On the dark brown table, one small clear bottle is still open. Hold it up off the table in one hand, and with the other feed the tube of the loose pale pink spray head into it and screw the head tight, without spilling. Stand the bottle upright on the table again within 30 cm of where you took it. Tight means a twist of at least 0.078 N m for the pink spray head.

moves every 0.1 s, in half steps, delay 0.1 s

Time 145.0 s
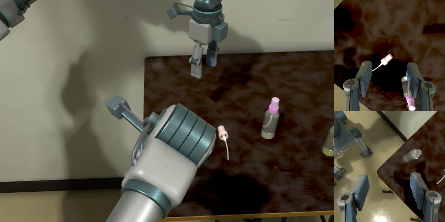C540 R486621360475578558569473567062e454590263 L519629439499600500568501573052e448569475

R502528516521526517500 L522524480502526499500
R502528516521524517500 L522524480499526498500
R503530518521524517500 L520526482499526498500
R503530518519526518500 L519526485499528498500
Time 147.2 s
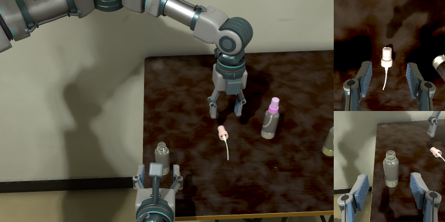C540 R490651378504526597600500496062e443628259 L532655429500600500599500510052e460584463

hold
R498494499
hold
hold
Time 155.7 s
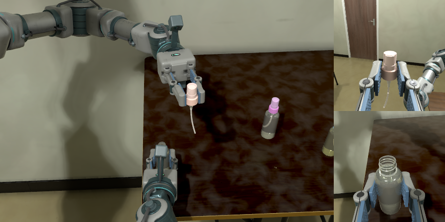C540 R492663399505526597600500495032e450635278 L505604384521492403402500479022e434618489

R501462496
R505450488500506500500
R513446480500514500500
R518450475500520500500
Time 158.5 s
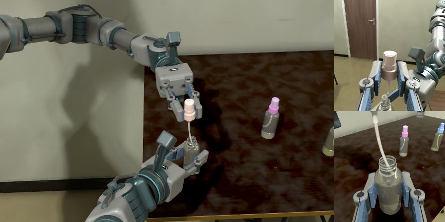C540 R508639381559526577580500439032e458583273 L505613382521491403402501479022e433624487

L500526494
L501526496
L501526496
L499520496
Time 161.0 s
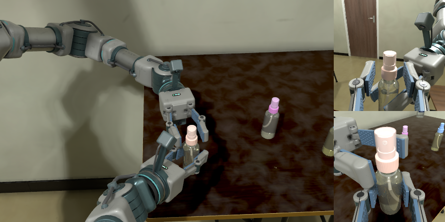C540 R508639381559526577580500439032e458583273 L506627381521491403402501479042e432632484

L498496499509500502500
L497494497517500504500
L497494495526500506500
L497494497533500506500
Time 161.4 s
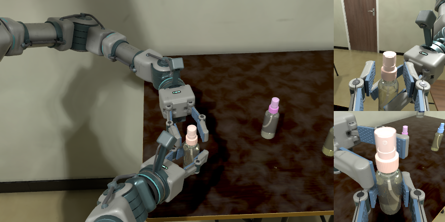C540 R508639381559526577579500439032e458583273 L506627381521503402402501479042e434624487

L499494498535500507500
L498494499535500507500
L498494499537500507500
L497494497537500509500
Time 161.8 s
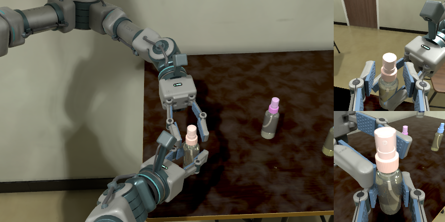C540 R508639381559526577579500439032e458583273 L506627381520530407402501479042e439607488

L499494496535500509500
L499494496535500507500
L499494496537500507500
L497494497537500507500
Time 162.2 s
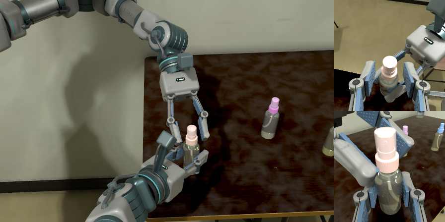C540 R508639381559526577579500439032e458583273 L506626381518555418402500479042e444593485

L497494497535500507500e527442468
L499494496535500507500
L499494496535500507500
L497496495535500507500
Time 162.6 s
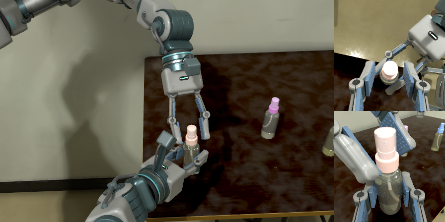C540 R508639381559526577579500439032e458583273 L506626380514575435402500479042e449581478

L497496495537500507500
L498494494537500507500
L499494496535498507500
L497496497535498507500
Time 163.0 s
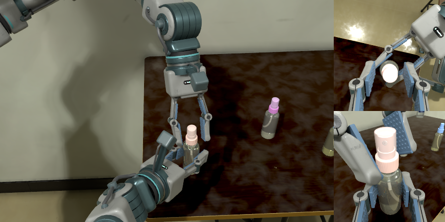C540 R508639381559526577579500439032e458583273 L506626380509590458402500479042e455572467

L497498497535500507500
L497496495535500507500
L497496495535500507500
L497496497534500506500
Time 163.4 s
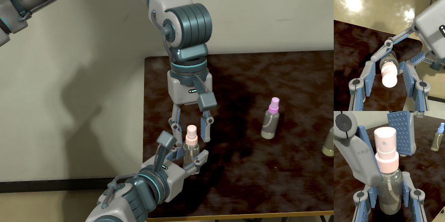C540 R508639381559526577579500439032e458583273 L506626379503599484402499479042e459566454

L499496496528500505500
L497496497521500503500e510484450
L498498499511500501500
hold
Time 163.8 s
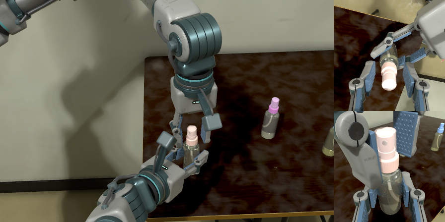C540 R508639380559526577580500439032e458583273 L506626379500600500402500478042e461562444

hold
hold
hold
L496496501
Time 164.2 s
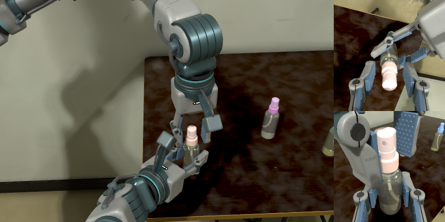C540 R508639380559526577580500439032e458583273 L506626379500600500402500478042e461562444

hold
hold
hold
L499500502502486499494
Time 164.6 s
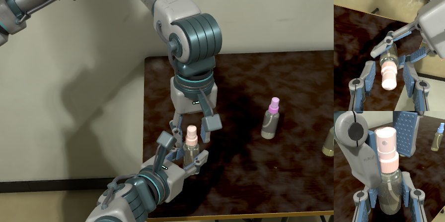C540 R508639380559526577580500439032e458583273 L506626379500600500402500478042e461562444

L497500503502468499500
L496498501500442500500
L498498501500420500500
L498498501499410498500
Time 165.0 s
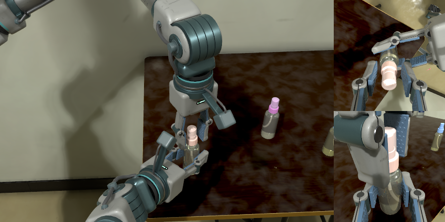C540 R508639380559526577580500439032e458583273 L506626379500600500420500440036e461560444

L498496501499410498500e495482487
L498496501500420500500
L498496501500436500500
L496498501500462500500
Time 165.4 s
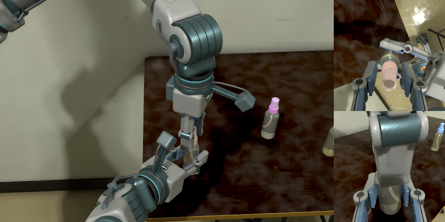C540 R508639380559526577580500439032e458583273 L506626379500600500468500405036e459556442

hold
L498496499
L498496499500502500478
hold
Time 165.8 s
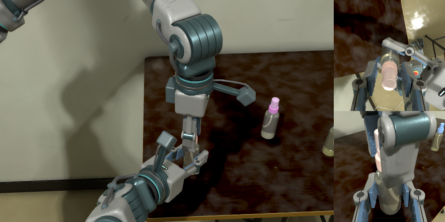C540 R508639380559526577580500439032e458583273 L506626379500600500473500404036e459556442

hold
hold
L498496501499506498500
L498498501500542500500
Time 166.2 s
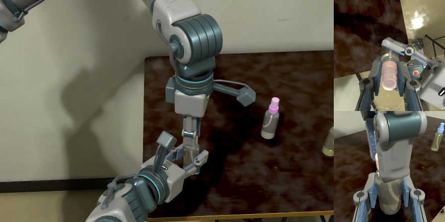C540 R508639380559526577579500439032e458583273 L506626379500600500471500404023e459556442

L498498501500580500500
L498498501500596500500
L498498501500598500500e507518504
L498498501500600500500
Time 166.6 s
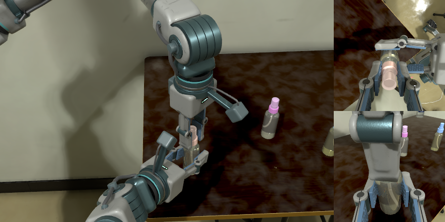C540 R508639380559526577579500439032e458583273 L506626379500600500418500443023e460560444

R498496501 L496496501501600502500
L498498501501598502500
L498498501499598502500
L496498501501600502500e508518498
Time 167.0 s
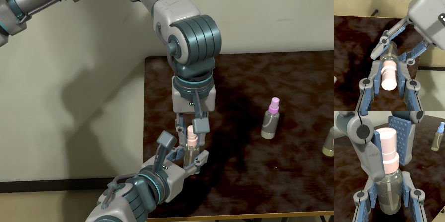C540 R508639380558526577580500439032e458583273 L506626379500600500401500516023e462565445

L496496499501600502500
L496496499501600502500
L498498501501600502500
L498498501501598502500
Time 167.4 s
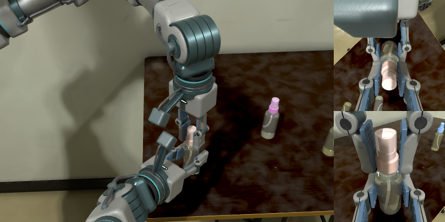C540 R508639380559526577579500439032e458583273 L506626379501600500440501580023e463568447

L496498501501598502500e507512494
L496498499502600501500
L496498499502600501500
L496498499501600502500
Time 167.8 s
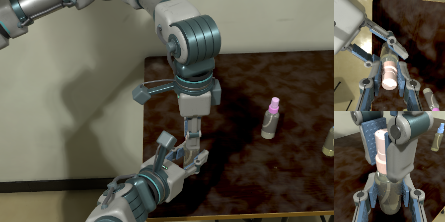C540 R508639380559525577580500439032e458583273 L506626379500600500512500599023e464571447

L498498501501598502500
L498498501500586500500
L496496501500570500500
L496496501500540500500
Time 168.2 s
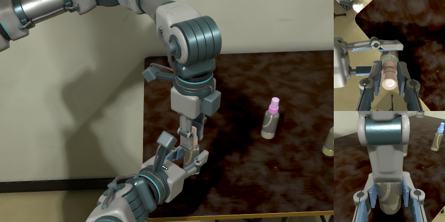C540 R508639381559526577580500439032e458583273 L506627379500600500570500572023e464574447

L498496501500514500500
hold
hold
L496498499500500500511
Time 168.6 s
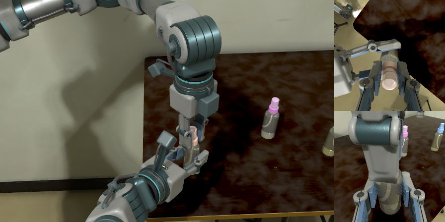C540 R508639381559526577580500439032e458583273 L506627379500600500574500567023e465575447

Le502494491
hold
hold
L498496501500492500500
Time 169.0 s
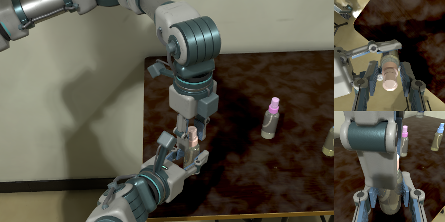C540 R508639380559526577579500439032e458583273 L506627379500600500574500567034e464574447

L498496501500456500500
L498496501500416500500
L498496501500400500500e498484492
L498498501500398500500
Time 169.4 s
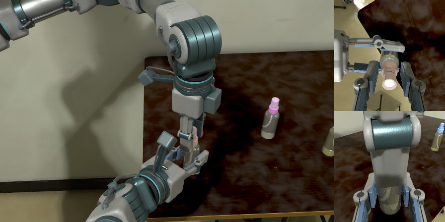C540 R508639380559526577580500439032e458583273 L506627379500600500530500595034e464572447

L498496499499398498500
L496498499500398500500
L496496501500396500500
L498496501499396498500e498486492
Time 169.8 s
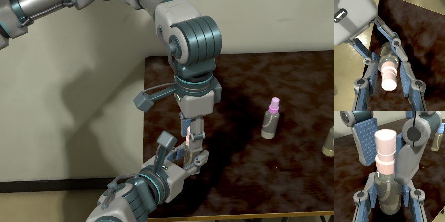C540 R508639380559526577580500439032e458583273 L506627379500600500453500588034e463569447

L498496499499398498500
L498496499500398500500
L498496501500396500500e497486490
L498498501500396500500
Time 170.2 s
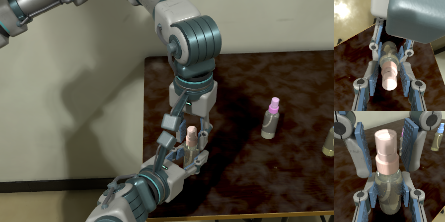C540 R508639381559526577580500439032e458583273 L506627379500600500404500529034e462565445

L498496501500398500500
L496496501500398500500e497484488
L498496501501398498500
L498498499501398498500
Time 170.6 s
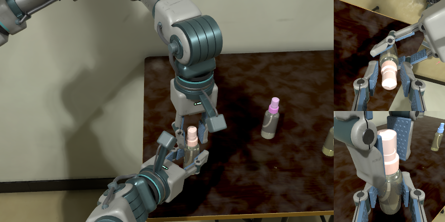C540 R508639381559526577580500439032e458583273 L506627379500600500412500453034e461561444

L496496499499396498500
L496496501499396498500e495482487
L499496502500398500500
L498496501500398500500
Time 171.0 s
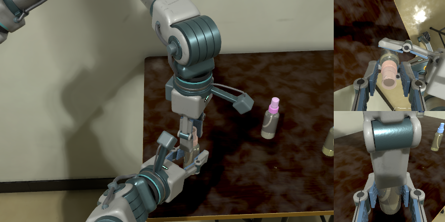C540 R508639380559526577580500439032e458583273 L506627379500600500472500404034e459557442

L498496499499398498500e494480483
L498498499499400498500
L498496501500410500500
L498496501500426500500
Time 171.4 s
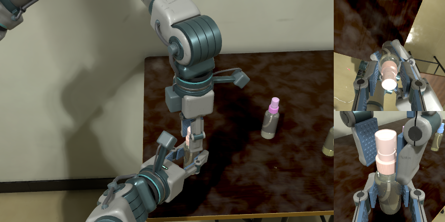C540 R508639380559526577580500439032e458583273 L506626379500600500544500410034e457552439

L498498501500458500500
L498498501500486500500
hold
L496496501499500498481
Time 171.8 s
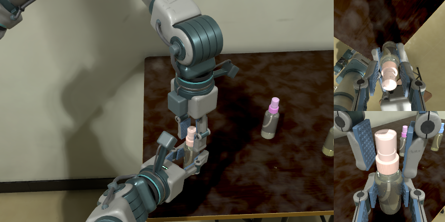C540 R508639380559526577580500439032e458583273 L506627379500600500561500421034e457551439

hold
hold
hold
L498498501500508500500
